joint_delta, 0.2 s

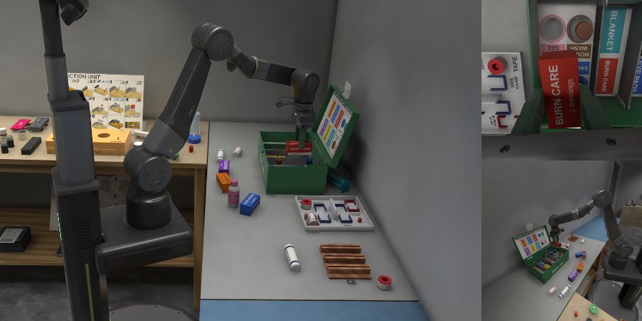R joints -9 38 67 0 75 25, 624 19 990, 0 0 -100, 29 96 0, 39. Torso joints 408. Base. Camera -279 -1318 1642, 41 81 -42, 90 -43 4

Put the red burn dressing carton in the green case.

R470553405502541555496
